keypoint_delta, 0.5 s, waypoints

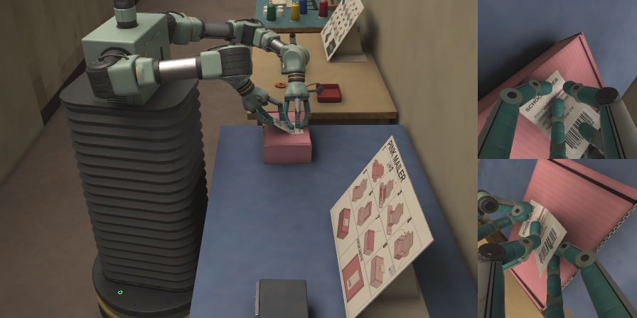R 89 874 1587, 57 82 -2, -82 57 4, 15, tips 0 -33 146, 4 -5 147, -6 -3 146. L 172 884 1581, -2 81 -58, -3 -58 -81, 19, tips 0 17 147, 14 -9 146, -17 -8 147. Base. Camera 980, -2 54 84, 100 4 0

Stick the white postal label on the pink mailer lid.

R456451447507495500493505501t500500500i483498490m515498492 L492510501500488483501514521t500500500i515484505m493489503 B500500500
